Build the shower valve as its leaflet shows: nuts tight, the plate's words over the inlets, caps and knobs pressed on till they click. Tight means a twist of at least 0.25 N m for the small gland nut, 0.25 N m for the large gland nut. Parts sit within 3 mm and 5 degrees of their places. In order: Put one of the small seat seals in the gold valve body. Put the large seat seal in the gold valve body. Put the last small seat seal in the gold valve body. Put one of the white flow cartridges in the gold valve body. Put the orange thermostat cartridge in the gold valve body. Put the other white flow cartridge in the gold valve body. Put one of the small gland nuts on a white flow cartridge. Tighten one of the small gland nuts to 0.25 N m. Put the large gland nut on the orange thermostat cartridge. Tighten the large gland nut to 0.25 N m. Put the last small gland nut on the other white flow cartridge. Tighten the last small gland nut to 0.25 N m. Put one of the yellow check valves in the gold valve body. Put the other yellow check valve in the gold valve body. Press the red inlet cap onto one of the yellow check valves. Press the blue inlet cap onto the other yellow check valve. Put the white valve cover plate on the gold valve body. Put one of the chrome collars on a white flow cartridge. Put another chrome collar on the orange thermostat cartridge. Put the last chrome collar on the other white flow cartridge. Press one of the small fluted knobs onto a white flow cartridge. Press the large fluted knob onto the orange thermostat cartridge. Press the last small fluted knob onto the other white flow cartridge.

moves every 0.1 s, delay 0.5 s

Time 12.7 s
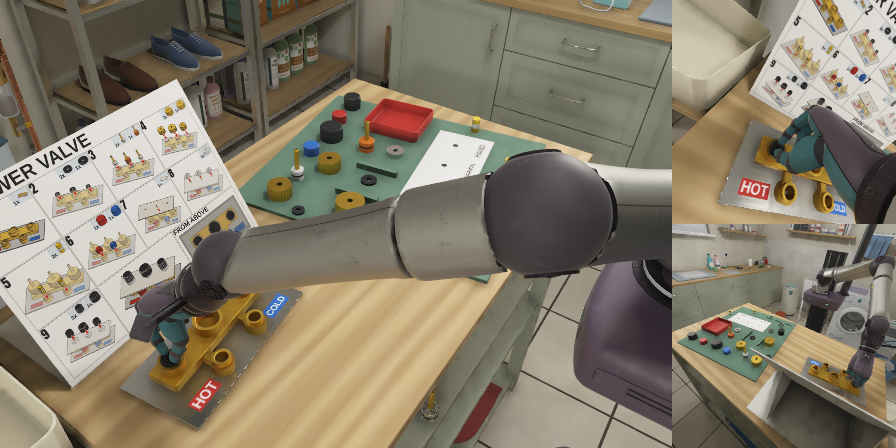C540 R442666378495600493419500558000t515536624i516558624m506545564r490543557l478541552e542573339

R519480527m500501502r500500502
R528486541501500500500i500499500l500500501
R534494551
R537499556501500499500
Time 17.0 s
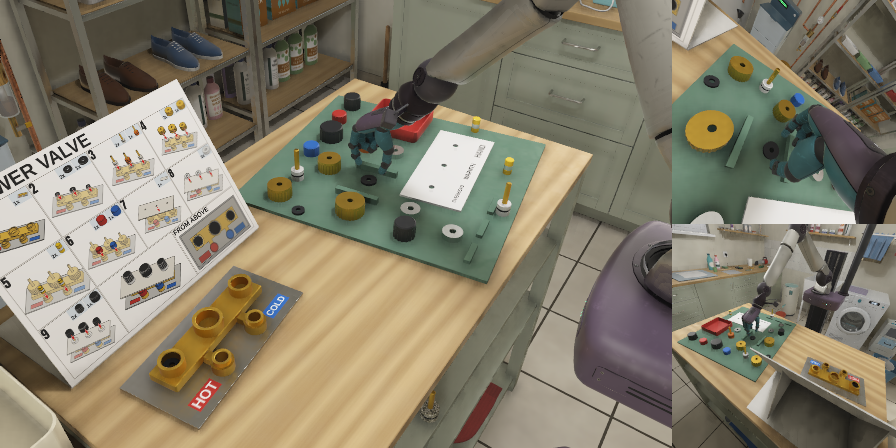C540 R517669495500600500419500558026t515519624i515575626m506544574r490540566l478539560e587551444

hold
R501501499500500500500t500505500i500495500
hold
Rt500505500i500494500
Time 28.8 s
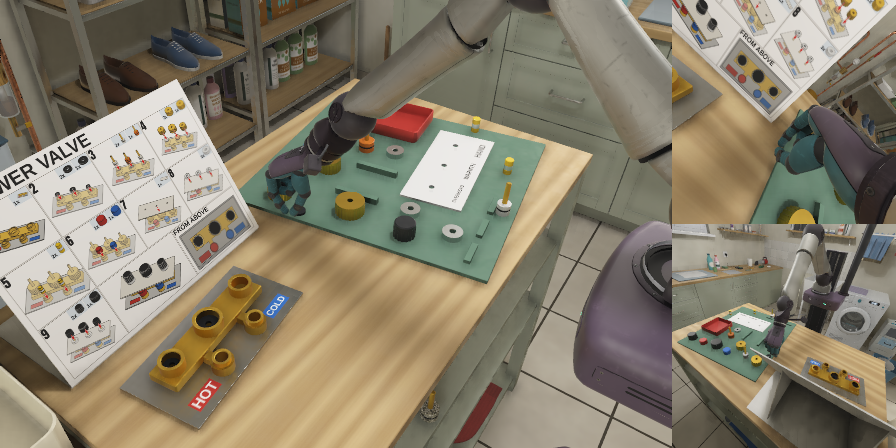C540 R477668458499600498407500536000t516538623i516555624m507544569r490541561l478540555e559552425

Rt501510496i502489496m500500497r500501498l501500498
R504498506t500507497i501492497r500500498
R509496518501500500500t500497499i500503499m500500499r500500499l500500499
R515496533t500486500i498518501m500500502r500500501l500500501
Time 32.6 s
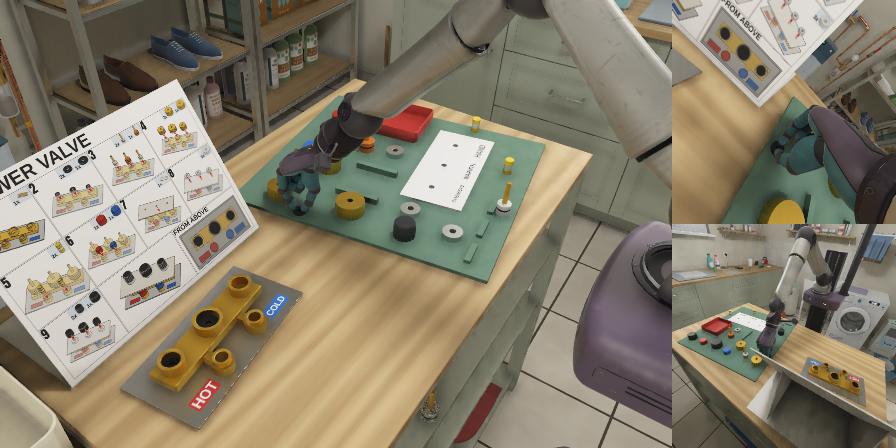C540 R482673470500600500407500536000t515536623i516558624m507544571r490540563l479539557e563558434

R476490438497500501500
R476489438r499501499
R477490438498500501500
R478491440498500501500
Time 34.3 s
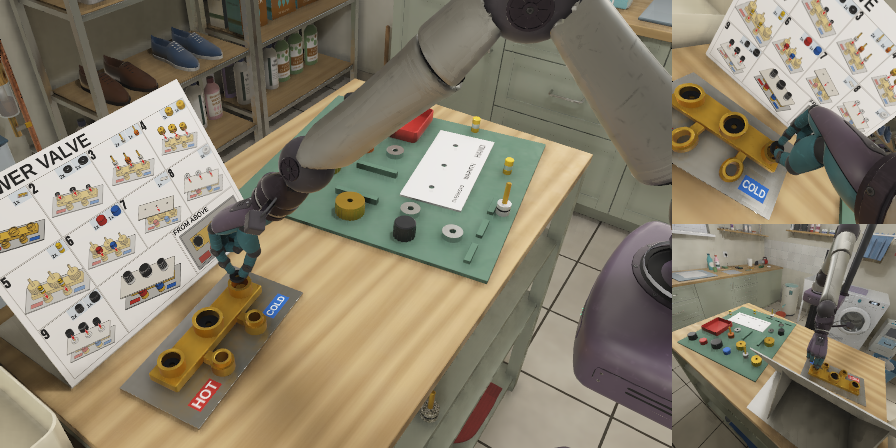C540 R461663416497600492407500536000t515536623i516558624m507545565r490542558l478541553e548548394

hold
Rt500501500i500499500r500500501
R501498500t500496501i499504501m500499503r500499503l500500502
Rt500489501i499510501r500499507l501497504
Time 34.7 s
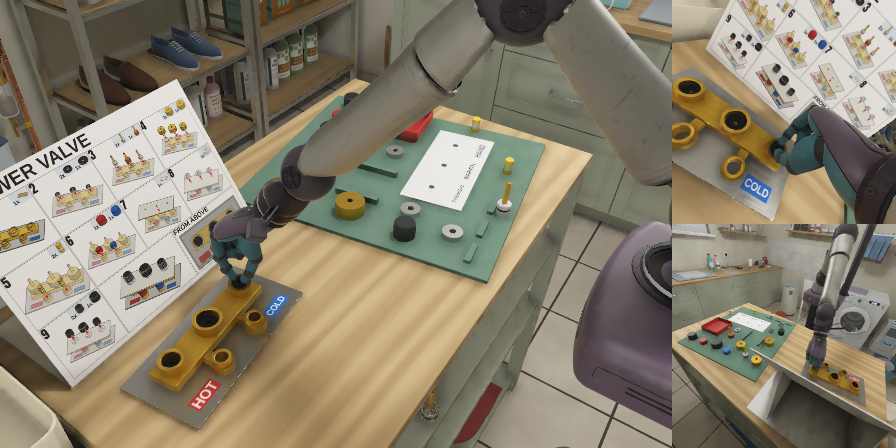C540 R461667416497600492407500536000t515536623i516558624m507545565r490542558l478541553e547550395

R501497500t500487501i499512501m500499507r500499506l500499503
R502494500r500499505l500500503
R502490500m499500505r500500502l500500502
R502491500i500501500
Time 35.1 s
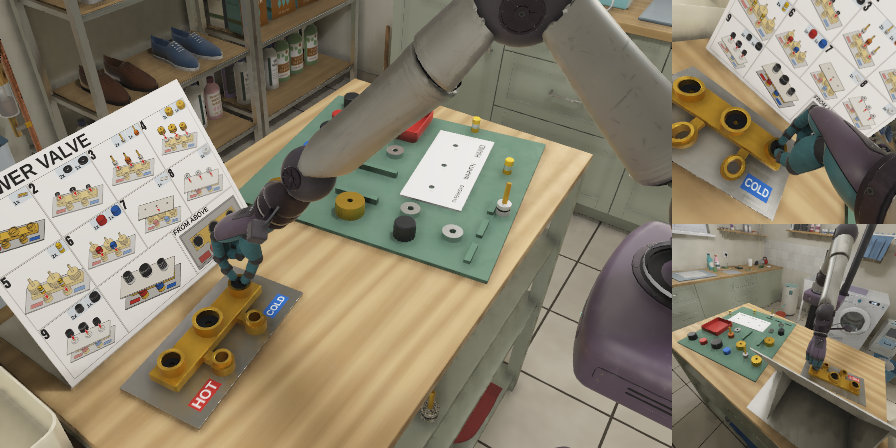C540 R461667416497600492407500536000t515536623i516558624m507545566r490542558l478541553e547550395

R501494501
Rl501500501
hold
hold
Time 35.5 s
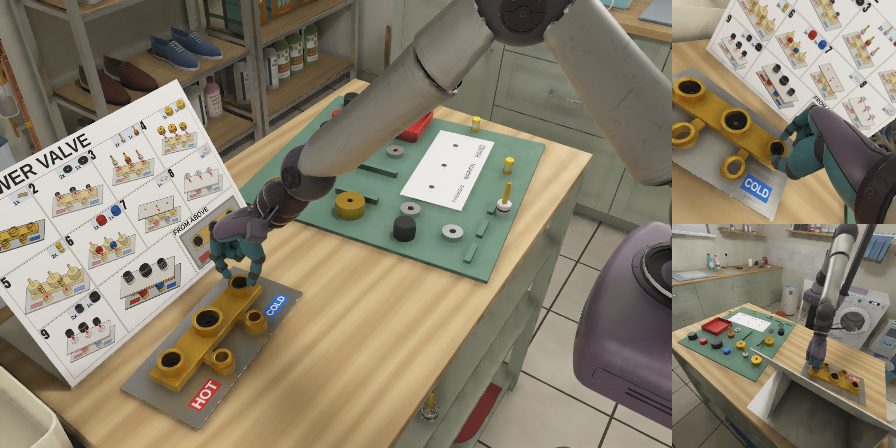C540 R461666415497600492407500536017t515525624i515570625m507543572r490540565l478540557e547549395

hold
hold
Rt500499500i500501500m500500501
Rt500492502i501510502m500501510
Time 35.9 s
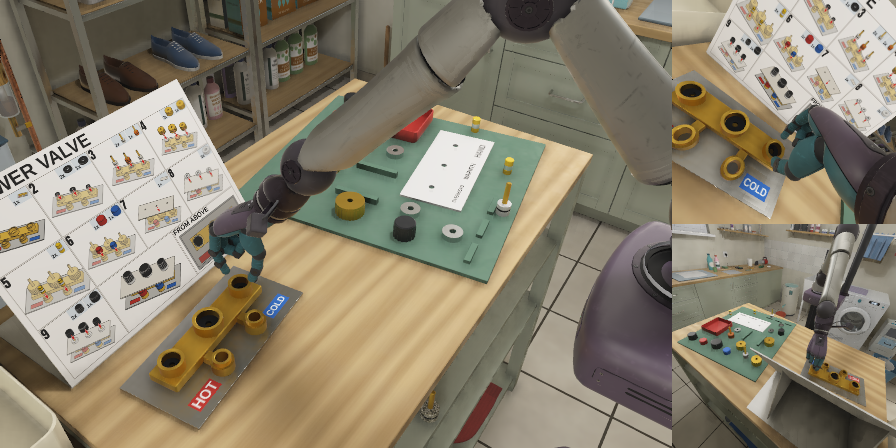C540 R461664416497600492407500536020t515523624i515571625m506543574r490540566l478539559e548548394

Rt500480502i502519502m499514535
Rt500472500i505529499m498537547
Rt500473497i507524497m499558538
Ri506516497m501544517
Rm502526502
Rm502512499
hold
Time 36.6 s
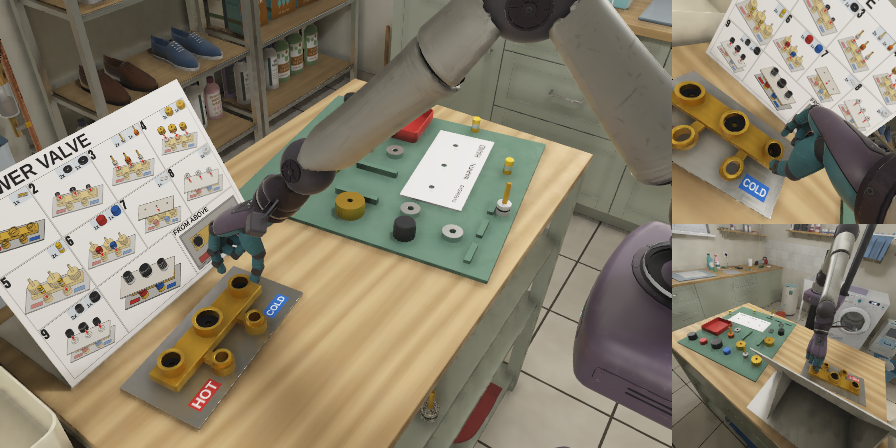C540 R461664416497600492407500536042t515510627i517585628m505548598r490540566l479539559e548548394

hold
hold
R508494513t500516501i500488501m500487500
R516488528501500500500
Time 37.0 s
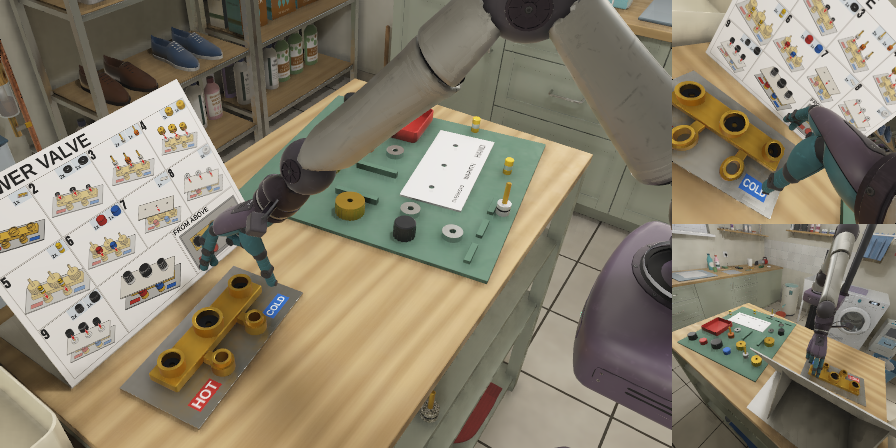C540 R461664416497600492407500536096t515489623i523606624m505599625r490540566l479539559e548548394

R524486545t500514500i500487500m500487500
R529488555501500499500t500512500i501489500m500488500
R531491561501500499500t500514500i500488500m500488500e523495540
R530491563502500499500t500514500i500487500m500488500e523497539
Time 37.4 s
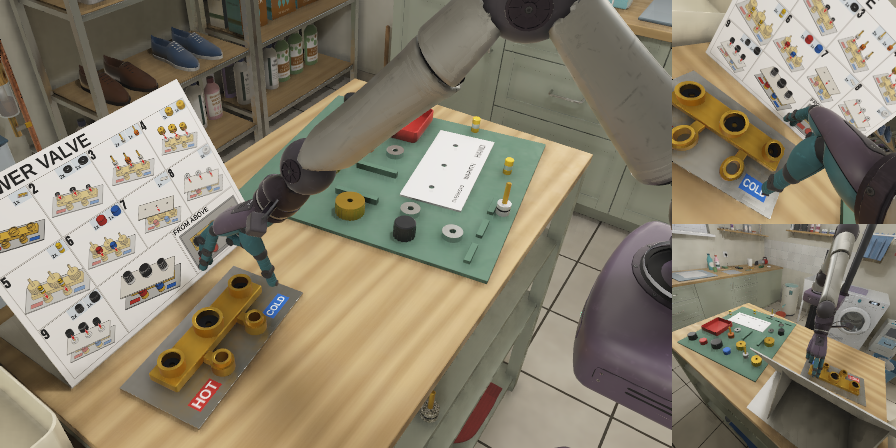C540 R461664416497600492407500536096t515488623i523606624m506606625r490540566l479539559e548548394

R527491563t500510500i500488500m500488500e522501537
R523490565502500499500t500502500i500498500m500498500e520504536
R519491567t501514498i500494499m500493499r500500498l500500499e516509533
R514491568502500499500t501500500i500499500m500499500r501500500l500500501e511512531
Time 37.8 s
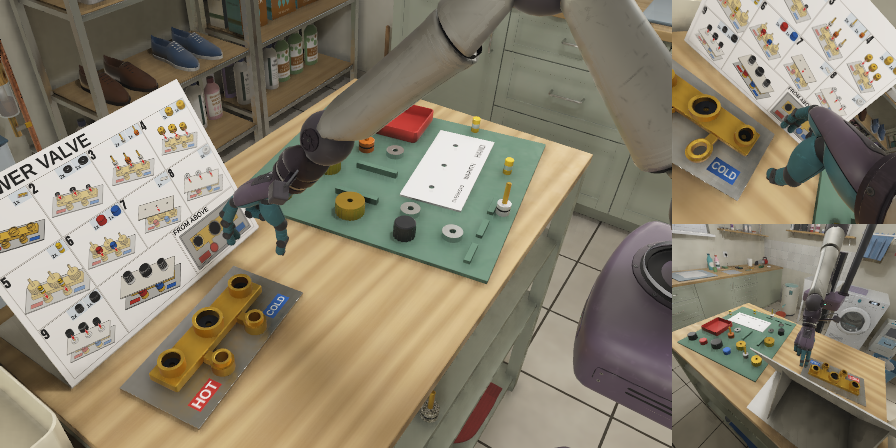C540 R470659434498600494407500536061t515510624i524586625m506586625r490540566l479539559e556545407

R510492569t501512498i499491499m500492499r500500499l500500499e506517529
R506491569502500500500t500495501i500499501m500498501r500500501l500500501e502520527
R503491569502500500500t500507499i500497500m500496500r500500499l500500499
R502492566502500500500t499494501i501502501m500501501r500500501l500500501
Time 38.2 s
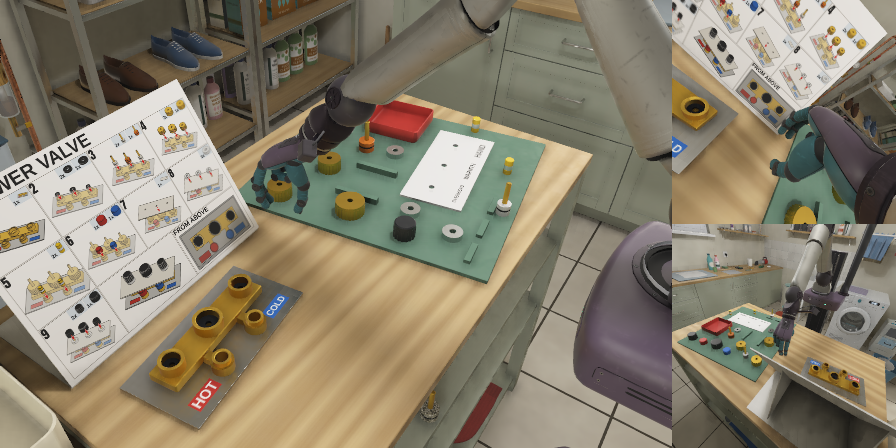C540 R478657454499600496407500536044t515519624i524577625m506577625r490540566l479539559e562545417

R501496555502500500500
R502500540i500501500m500502500
R501501522501500500500
R501500509501500500500
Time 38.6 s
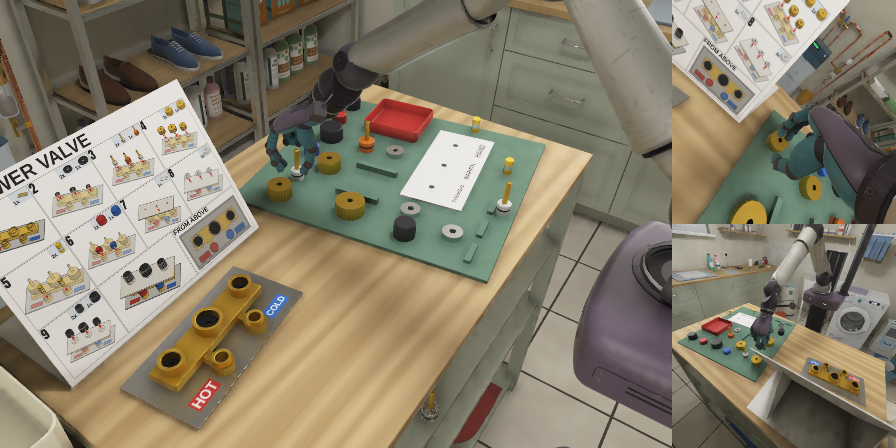C540 R480654478500600498407500536031t516525624i523571625m506572625r490540565l478539559e565550427

hold
hold
hold
R500512499
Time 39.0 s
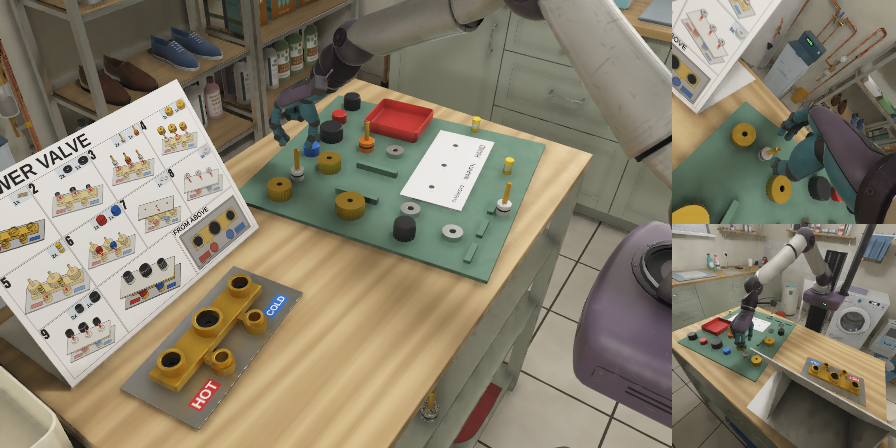C540 R481653497500600499406500535036t515521624i524572625m506573625r490540566l478539560e564560436

R500524499
R500536499
R500539500
R501536500
R501528499
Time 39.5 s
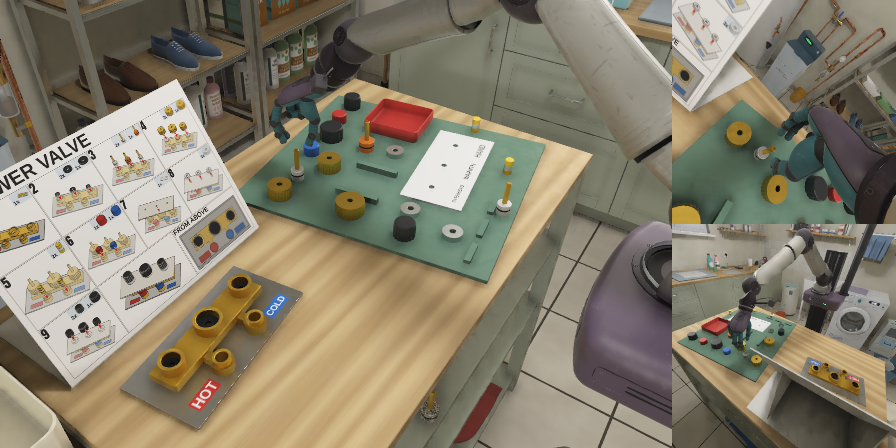C540 R481653497500600500406500535037t515521624i524572625m506573625r490540566l478539560e563560436

R501516499
hold
hold
hold
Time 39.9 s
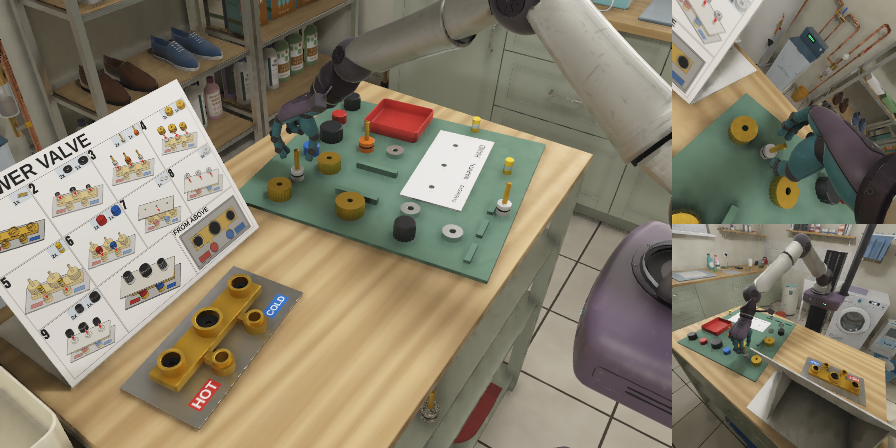C540 R480665497500600500406500535037t515521624i524572625m506573625r490540566l478539560e562567440

Rt500505500i500495500m500495500
hold
Rt500505500i500495500m500495500
Rt500504500i500495500m500495500
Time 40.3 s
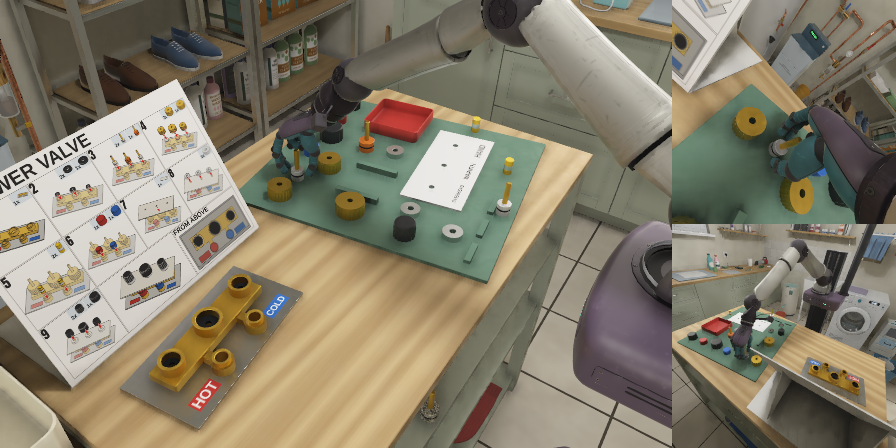C540 R480671497500600500406500535037t515521624i524572625m506573625r490540566l478539560e561570441

Rt500504500i500495500m500495500
Rt500504500i500495500m500495500
Rt500499500i500495500m500495500
Rt501505499i500497499m500498499
Rt502515495i499494497m500495497r500500498l501500498
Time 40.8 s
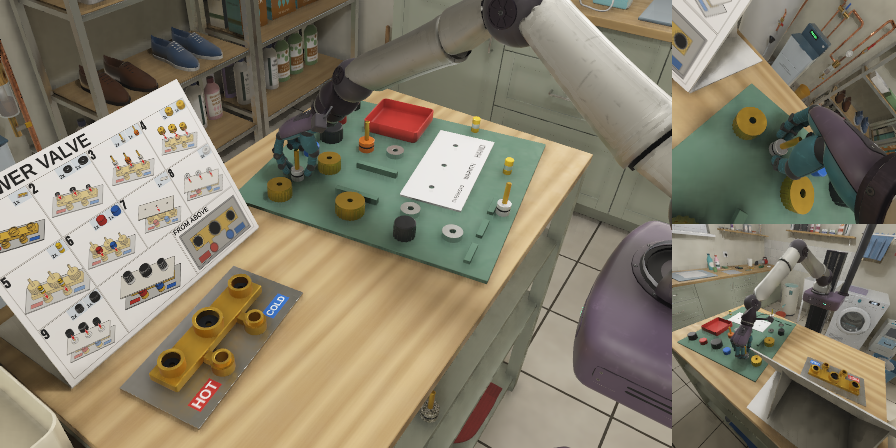C540 R480671497500600500406500535027t515526624i524567625m506568625r490540566l478539560e561570441

Rt503526491i498491496m499492495r500500497
R501496499t503526491i498489496m499490495l501500497
R500483496t502524492m499489496r500500497
R498469491t502523492i498488496r500500497l501500498
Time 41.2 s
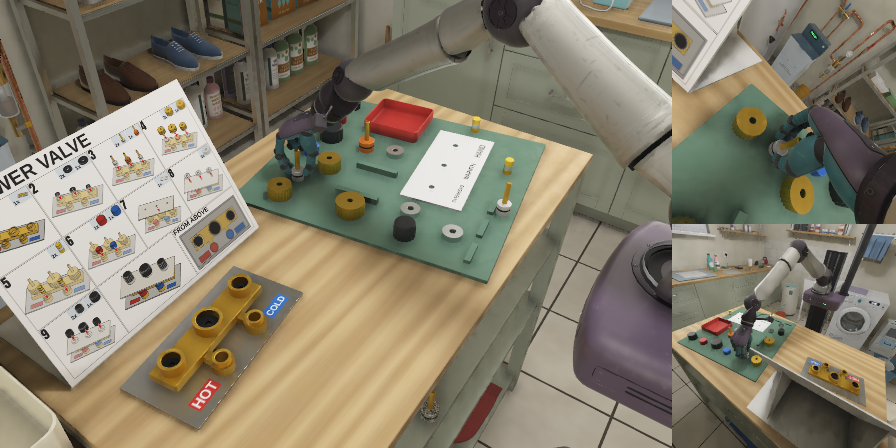C540 R480671497500600500406500535021t515527625i524563626m506564626r490540566l478539560e561570441

R493465475l501500498
R488470458i498488496m500488495r500500497l500500498
R483482444
R480491437r500501497l500500498
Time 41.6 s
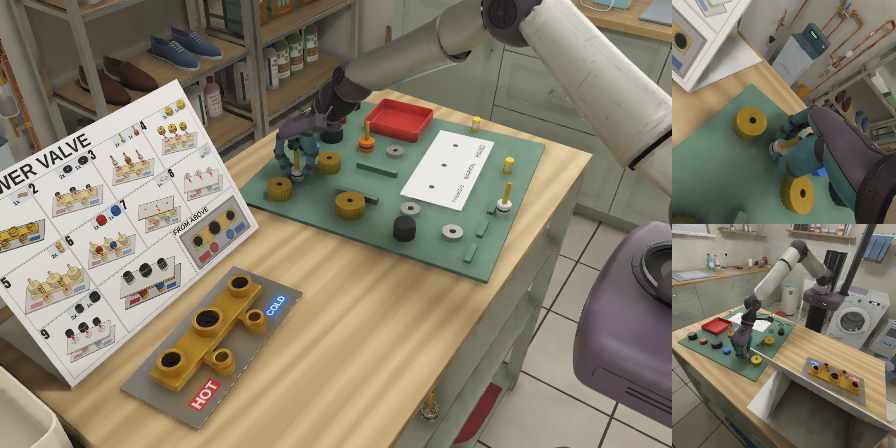C540 R480671497500600500406500535018t515530624i524563625m506563624r490540563l479539557e562569441

R480498435
R480499434t501522492r500501498l500501498
R480499434
R480499434
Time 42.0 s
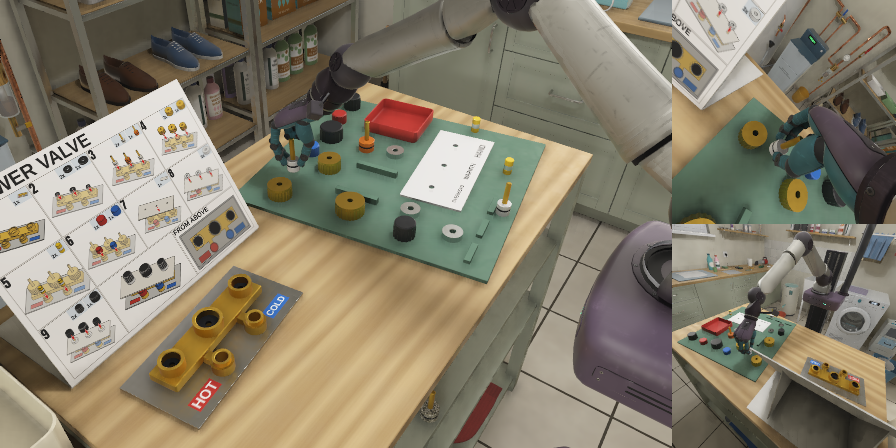C540 R477660488500600500406500535018t515531624i524563625m505564625r490540560l479540555e561558432

R480500434r499501499l500501499
R480499434
R480499434
R479499434r500501499l500501499
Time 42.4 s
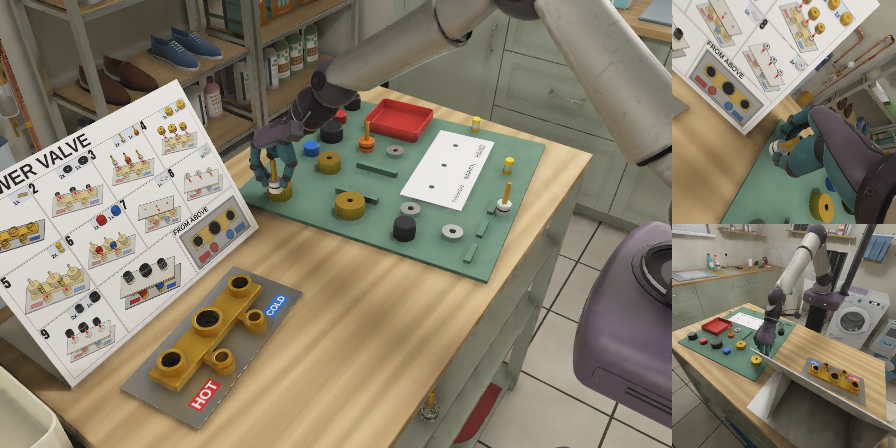C540 R471659468500600500406500535018t515531624i524563625m506563625r491541558l479540553e557554423

R480499434
R480499434
R480499434e487509437
R480499434
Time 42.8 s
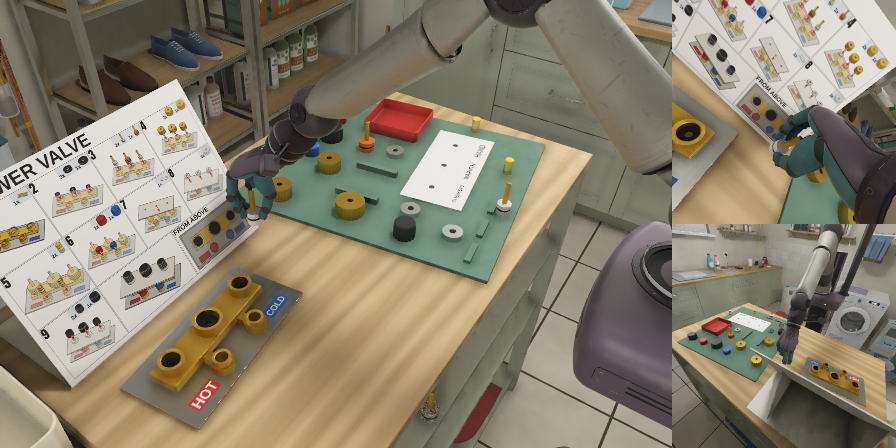C540 R464660445500600500406500535018t515531624i524562625m506564625r490542557l478541552e550550407

R480499434
R480499435
R480499435
R481500437
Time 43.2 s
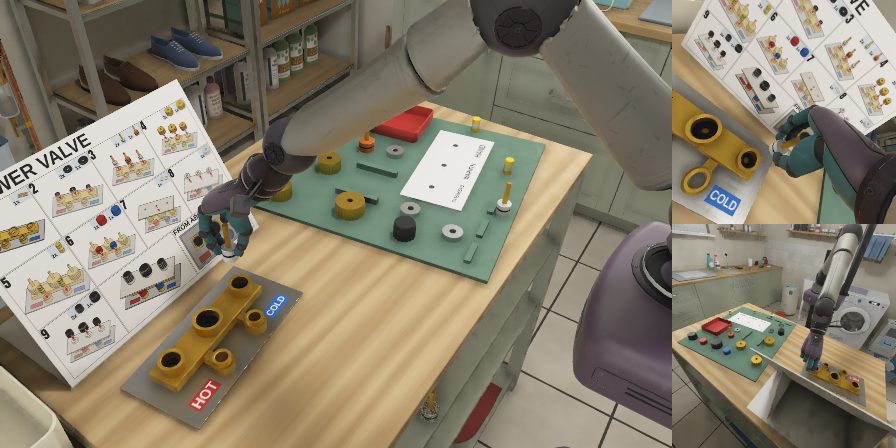C540 R455660419500600500406500535018t515531624i524562625m506564625r490543556l478542551e544551382

R485502448
R489504462
R495504479
hold
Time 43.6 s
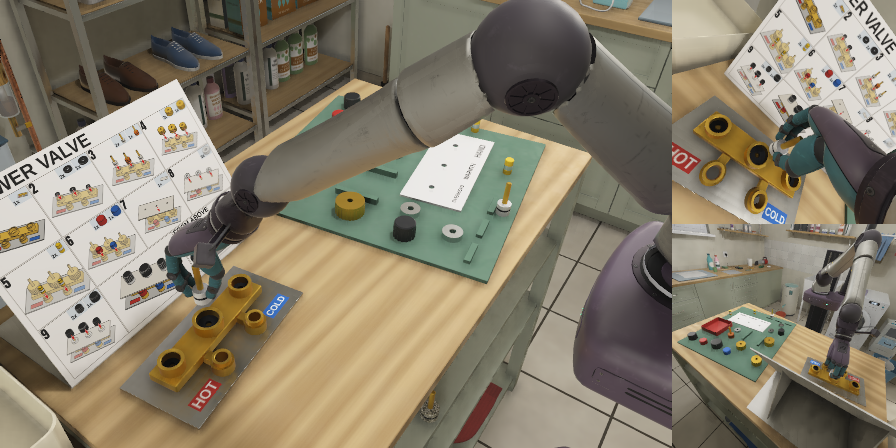C540 R449660399500600500406500535018t515531624i524562625m506564625r490543556l478542551e542555367

hold
hold
hold
hold
